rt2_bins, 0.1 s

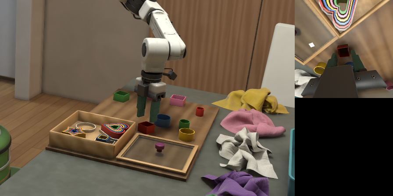R 795 -62 70, 0 0 -100, -95 30 0, 46. Base. Camera 1384 -1466 643, -37 87 -32, 90 42 11

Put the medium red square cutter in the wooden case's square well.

0 128 128 123 128 128 128 129 128 128 128
